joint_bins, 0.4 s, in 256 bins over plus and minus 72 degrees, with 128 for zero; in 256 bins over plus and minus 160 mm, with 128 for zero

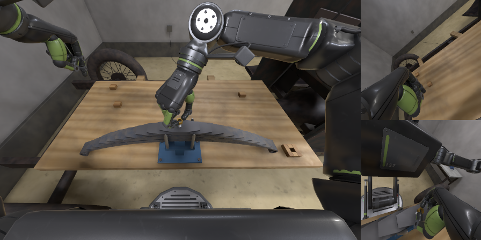R joints 109 25 -90 103 144 -77 -58, 297 3 197, -8 -5 -100, -71 70 3, 5, tips 18 32 107, 18 60 107, 6 44 64, -10 42 57, -22 41 52. L joints 117 67 -77 118 88 -96 51, 414 277 280, 0 0 -100, -100 -1 0, 0, tips 21 -44 80, 17 -48 124, 6 -44 74, -10 -40 66, -23 -38 60. Torso joints 305. Base. Head 0 52. Camera 97 1 467, 61 0 -79, 0 -100 0

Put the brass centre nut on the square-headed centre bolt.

127 128 127 129 127 129 128 0 128 128 128 128 128 128 128 128 128 128 128 128 128 128 128 128 128 128 128 128 128 128 0 128 128 128 128 128 128 128 128 128 128 128 128 128 128 128 128 128 128 128 128 128
